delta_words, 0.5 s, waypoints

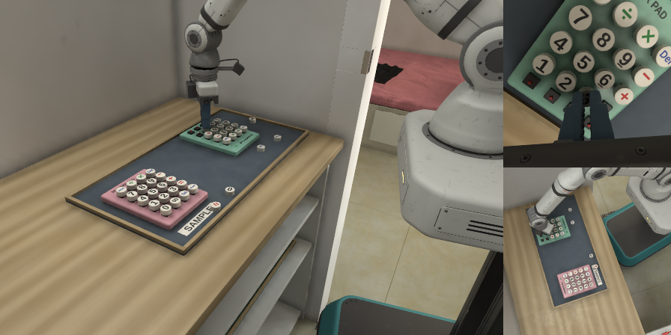R -103 430 947, 1 100 0, 29 0 -96, 6. Base. Camera 482, 2 51 86, 100 -4 0

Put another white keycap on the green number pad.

R right 12 up 29 near 76 ccw 16 open 24 B500500500
